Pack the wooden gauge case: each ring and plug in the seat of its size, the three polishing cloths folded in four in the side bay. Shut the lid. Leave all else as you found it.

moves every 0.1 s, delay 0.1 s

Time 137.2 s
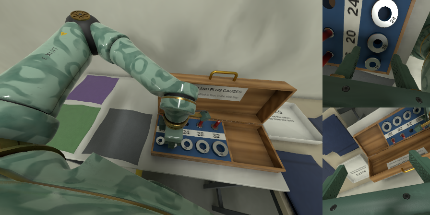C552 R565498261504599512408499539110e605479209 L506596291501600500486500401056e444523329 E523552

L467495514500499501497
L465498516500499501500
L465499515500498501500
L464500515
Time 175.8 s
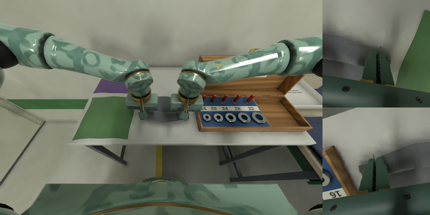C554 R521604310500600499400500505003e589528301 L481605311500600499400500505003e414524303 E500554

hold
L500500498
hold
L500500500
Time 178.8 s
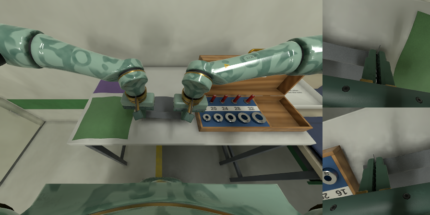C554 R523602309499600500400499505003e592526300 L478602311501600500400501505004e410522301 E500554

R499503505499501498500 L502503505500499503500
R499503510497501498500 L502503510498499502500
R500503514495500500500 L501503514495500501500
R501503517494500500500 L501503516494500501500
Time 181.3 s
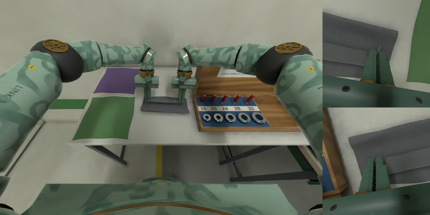C554 R524611339498593463400500506003e569537307 L480610340497593464400499505003e438536308 E500554

hold
L499500499
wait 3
R500499496 L500499496
R500498493 L500498493
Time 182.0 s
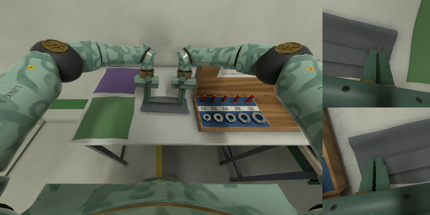C554 R524611339498593463400500506003e570537307 L480611340497593464400499505003e437536308 E500554

R500498492 L500498492
R499498492 L500498491
R499498492 L500498492
R499498492 L500498492
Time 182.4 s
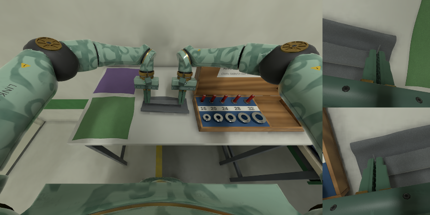C554 R524610336498593463400501506003e572536307 L480610337497593464400499505003e434535308 E500554

hold
R500499498
hold
hold
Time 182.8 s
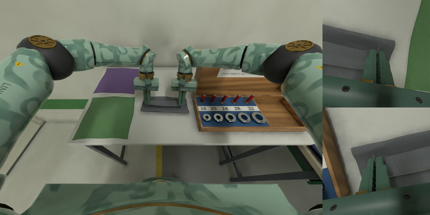C554 R524610334498593463400501506003e573536307 L480610335497593464400499505003e433534308 E500554

R500498501 L500499501
R500497504 L500497504
R500497506501500500500 L500496507
R500496508502500500500 L501496509501500499500
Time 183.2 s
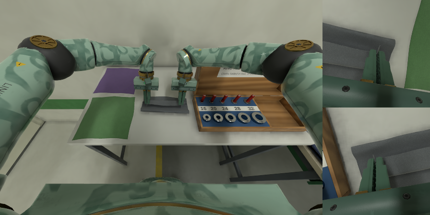C554 R524609335498593463400501506003e572536307 L480609337497593464400499505003e434534308 E500554

R500495509503499500500 L501496510502500499500
R500495509503499500500 L501495510
R500496508502500500500 L501495508502500500500
R500496507 L501496507
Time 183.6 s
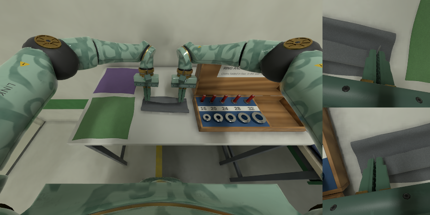C554 R524608339499594466400500505003e571535307 L480607341498594465400500505003e437534308 E500554

R500497505501500500500 L500497505
R500498504 L500498503501500500500
R501499502501500500500 L500499502
R500499500
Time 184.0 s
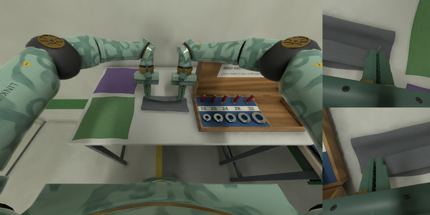C554 R524607342498594467400500505003e570534307 L480606343498594467400500505003e438534308 E500554

hold
hold
hold
R500499499500500500533 L500499499500500500532
hold
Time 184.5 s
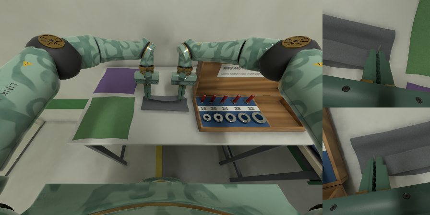C554 R524606342498594467400500505010e570534307 L480607343498594467400500505014e438534308 E500554

hold
hold
hold
hold
R501502499503500500500 L500502500503500500500
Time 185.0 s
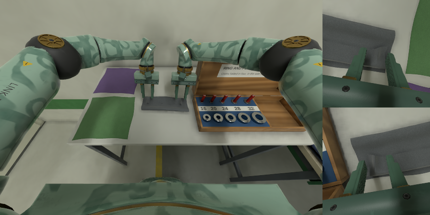C554 R524606342498594467400500505036e570534307 L480606343498594467400500505035e438534308 E500554

R501504499506500500500 L500504499506500499500
R500506498509500500500 L499506498509500499500
R500507498511500499500 L499507498511500499500
R500507498512500499500 L499508498512500499500
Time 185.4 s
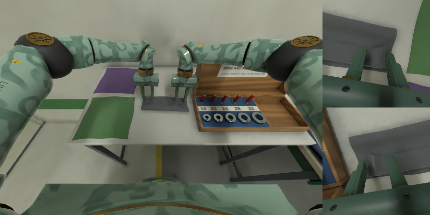C554 R524609341499598479400500505036e575534306 L480609343499598479400500505035e431532307 E500554

R500507498513500500500 L499508499513500499500
R500507497512500500500 L499507499512500499500
R501505497509500500500 L500505499509500499500
R500504499506500500500 L500503499507500499500
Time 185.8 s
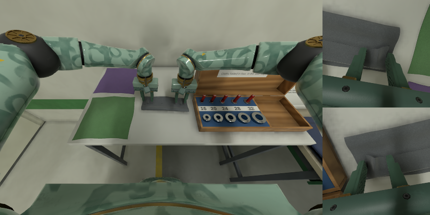C554 R524612341500600496400500505036e580533305 L480612343500600495400500505035e425532307 E500554

R500503499505500500500 L500502499505500499500
hold
hold
hold
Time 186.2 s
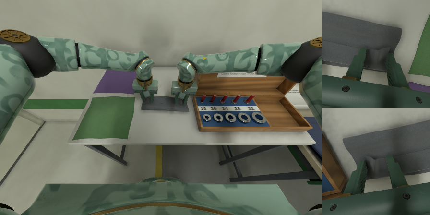C554 R524613340500600500400500505036e581533304 L480613343501600500400501505035e423531306 E500554

hold
R500501499 L499502499
R500503499 L499503499
R500504500 L500504500501500501500
R500504500 L500504500
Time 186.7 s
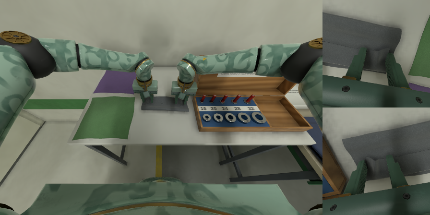C554 R524614340500600500400500505036e581534305 L480614343500600500400500505035e424532306 E500554

R500504499 L500504499
R499504499 L499504499
R499504499 L499504499
R500504500 L500504499
